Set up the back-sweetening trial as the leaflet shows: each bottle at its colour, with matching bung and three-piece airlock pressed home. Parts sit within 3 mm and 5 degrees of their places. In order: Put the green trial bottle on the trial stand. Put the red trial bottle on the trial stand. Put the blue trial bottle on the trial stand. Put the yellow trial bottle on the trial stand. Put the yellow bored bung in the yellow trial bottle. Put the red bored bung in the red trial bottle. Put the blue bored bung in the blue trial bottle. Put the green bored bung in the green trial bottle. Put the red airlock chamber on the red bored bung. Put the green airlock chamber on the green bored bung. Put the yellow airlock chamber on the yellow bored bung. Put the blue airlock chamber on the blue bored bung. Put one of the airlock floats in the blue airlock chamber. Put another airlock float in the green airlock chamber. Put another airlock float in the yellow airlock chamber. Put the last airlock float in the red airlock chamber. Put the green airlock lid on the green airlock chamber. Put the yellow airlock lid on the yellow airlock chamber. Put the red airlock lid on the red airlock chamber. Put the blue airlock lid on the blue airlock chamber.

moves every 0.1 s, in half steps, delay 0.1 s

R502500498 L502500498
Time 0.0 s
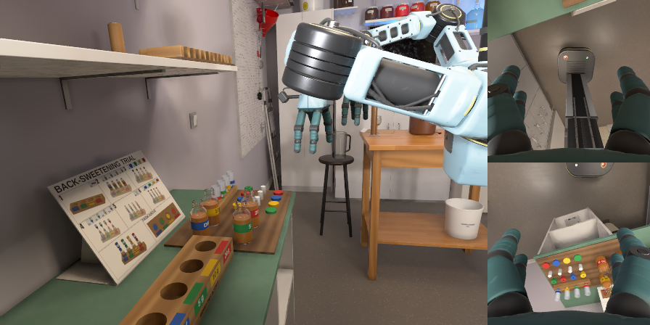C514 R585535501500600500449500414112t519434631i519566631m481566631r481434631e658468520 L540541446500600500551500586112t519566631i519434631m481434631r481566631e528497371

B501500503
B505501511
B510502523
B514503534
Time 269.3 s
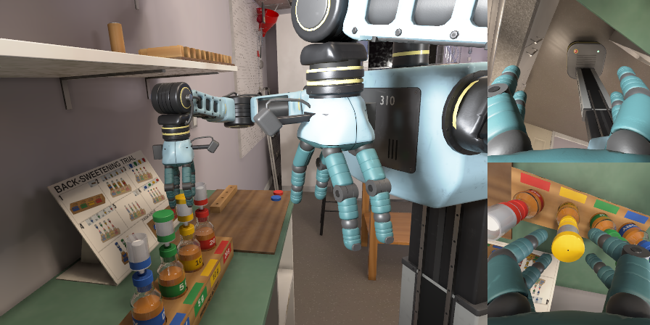C514 R460563424499600499507500400047t518468631i519531631m481531631r481469632e495523491 L524541341500600500474500596112t519566631i519434631m481434631r481566631e573502285

hold
R502488502
R503478506
R512466522
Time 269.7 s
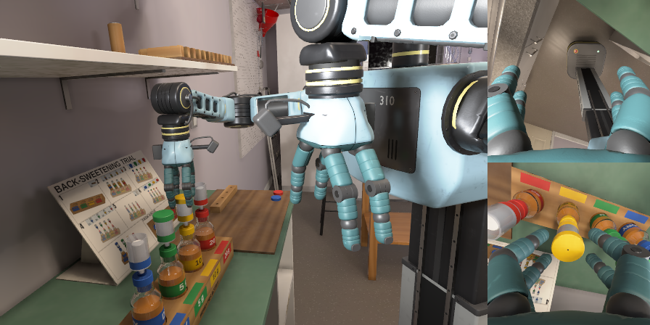C514 R460563424499600500507500400046t518469631i519531631m481531631r481469631e495523491 L524541341500600500474500596112t519566631i519434631m481434631r481566631e573502285

R523460546i500499500m500499500r500501500
R539460576500502500500t500505499i500491498m500491498r500509498
R550466602t500501500i500499500m500499500r500501500
R560480621502504498500t500507499i500489498m500489498r500511498
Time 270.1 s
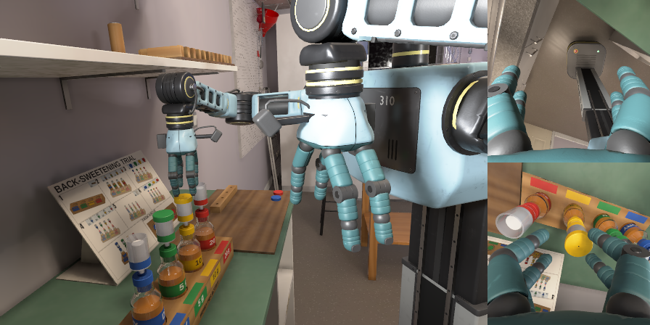C514 R463557430498600499506499400043t518470631i519529631m481529631r481470631e497521497 L523541341500600500474500596112t519566631i519434631m481434631r481566631e573502285

R563494628502506498500t500499501i500502501m500502501r500498501
R564514630502508498500
R562530629502508498500m500505501r500495501
R561546627502508498500t500499500i500503500
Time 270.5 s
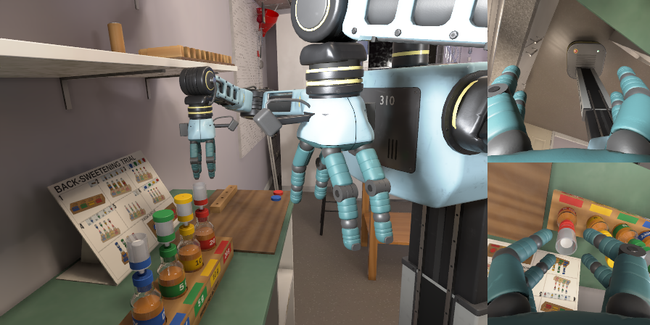C514 R472555450498600499504499400038t518472631i519526631m481526631r481474631e510520514 L524541342500600500474500596112t519566631i519434631m481434631r481566631e573502285

R560556623502510498500
R560562621502510498500
R558566619502510498500
R557566617502510498500
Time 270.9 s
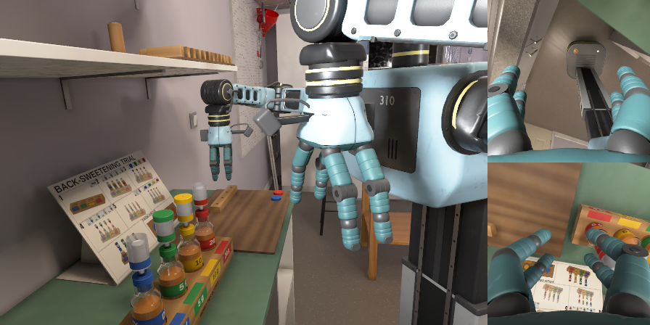C514 R482564470499600499498499400042t518471631i519529631m481529631r481471631e532518528 L524541342500600500474500596112t519566631i519434631m481434631r481566631e573502285

R557566617502512500500e624468519
R557564617502512500500e620468509
R556560620500514500500e616472502
R558554621500514500500
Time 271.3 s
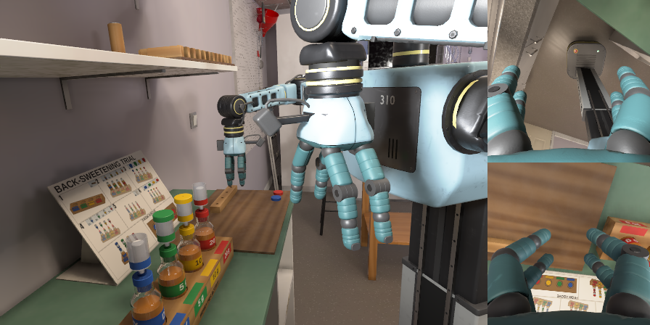C514 R490575489499600500492500400042t518471631i519529631m481529631r481471631e554512533 L524541342500600500474500596112t519566631i519434631m481434631r481566631e572502285

R558550623502514500500
R559546625502512500500
R561544627502512500500
R561542627502512500500e562488482
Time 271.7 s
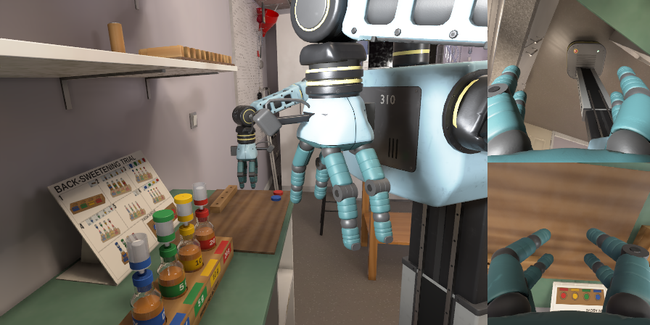C514 R499584509499600499485499401042t518471631i519529631m481529631r481471631e570507531 L524541342500600500474500596112t519566631i519434631m481434631r481566631e572502285

R561542627502510500500e552494484
R561546625502508500500e540504488
R558550623502506500500
R558552623502506500500
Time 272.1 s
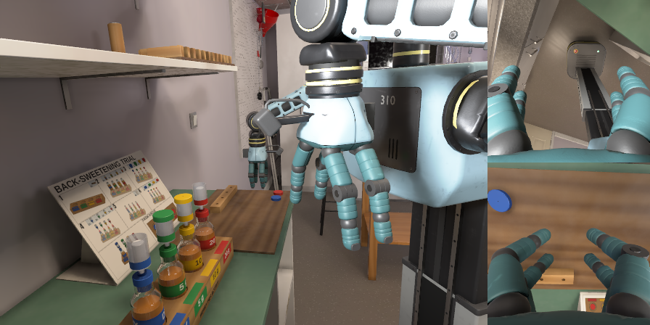C514 R509592530500600499479499402042t518471631i519529631m481529631r481471631e579506528 L524541342500600500474500596112t519566631i519434631m481434631r481566631e572502285

R558554621
R558554621
R558554619e493532507
R555552614e489534508
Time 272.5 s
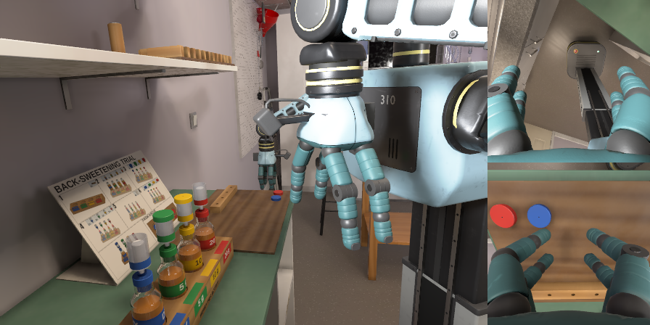C514 R518601550500600499477499403042t518471631i519529631m481529631r481471631e581508528 L524541342500600500474500596112t519566631i519434631m481434631r481566631e572502285

R549548605e487542509
R540540592e480538510
R533532577
R522520551
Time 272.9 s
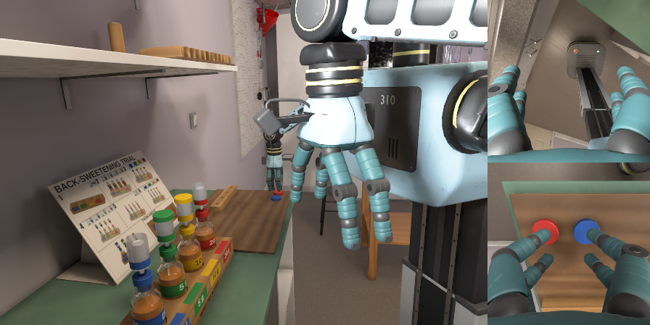C514 R527609568500600499477499403042t518471631i519529631m481529631r481471631e579514529 L524541342500600500474500596112t519566631i519434631m481434631r481566631e572502285

hold
hold
hold
hold
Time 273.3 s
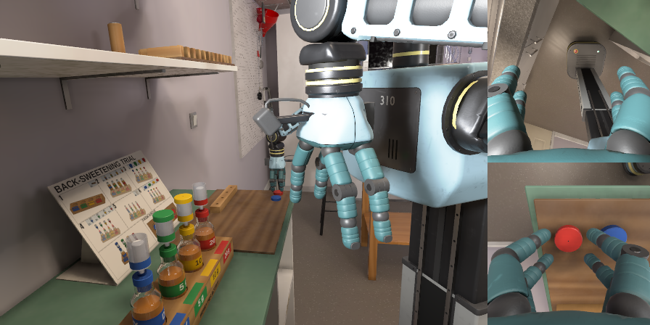C514 R529612575500600499477499403042t518471631i519529631m481529631r481471631e577517530 L524540342500600500474500596112t519566631i519434631m481434631r481566631e572503286

hold
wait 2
R501498496
hold
hold
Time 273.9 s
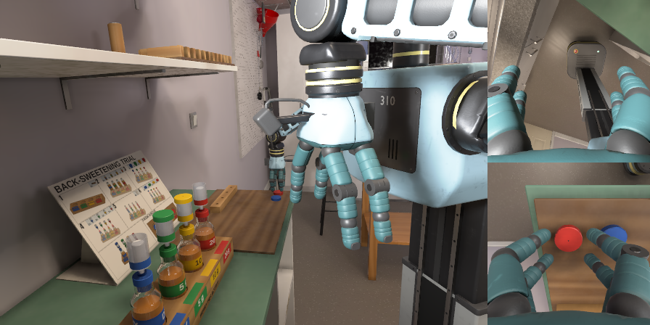C514 R529612575500600500477500403042t518471631i519529631m481529631r481471631e577516530 L524540342500600500474500596112t519566631i519434631m481434631r481566631e572503286

hold
hold
R500514500
R500530502
R500534500
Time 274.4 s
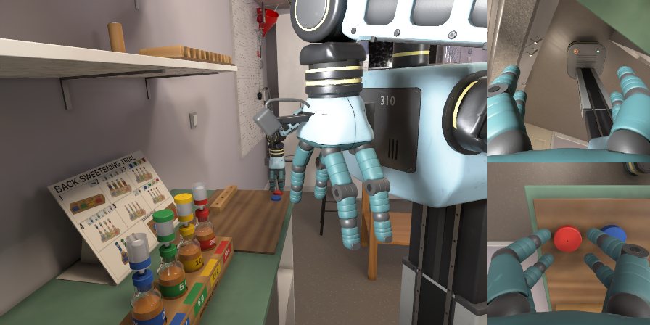C514 R529612574500600500477500403042t518471631i519529631m481529631r481471631e577517530 L524540342500600500474500596112t519566631i519434631m481434631r481566631e572503286

R500530500
hold
hold
R502504498
